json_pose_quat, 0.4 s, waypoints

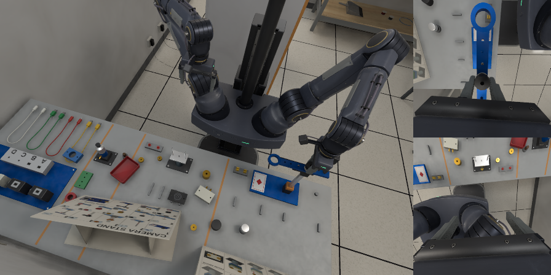R 155 -200 353, 0 0 -100, 0 -100 0, 110. L 317 292 269, 0 2 -100, -100 7 0, 32. Base. Camera 778 -17 1002, -52 -10 -85, -29 95 7
{"right": {"position": [0.155, -0.200, 0.353], "rotation": [0.001, -1.000, 0.000, -0.001], "gripper": 0.110}, "left": {"position": [0.317, 0.292, 0.269], "rotation": [0.005, -0.681, 0.732, 0.008], "gripper": 0.032}, "base": [0.000, 0.000, 0.000]}

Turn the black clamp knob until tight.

{"right": {"position": [0.155, -0.200, 0.354]}, "left": {"position": [0.317, 0.291, 0.270], "rotation": [0.003, -0.291, 0.957, 0.006], "gripper": 0.020}}
